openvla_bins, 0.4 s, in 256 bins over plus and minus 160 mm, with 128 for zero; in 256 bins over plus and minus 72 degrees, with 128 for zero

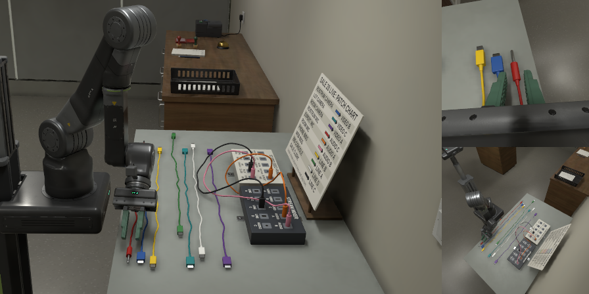R -232 227 1369, -6 90 -44, -100 -7 0, 25. Base. Camera 1664, 6 -92 -39

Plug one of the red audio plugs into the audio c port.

127 146 124 125 128 128 57 128 128 128
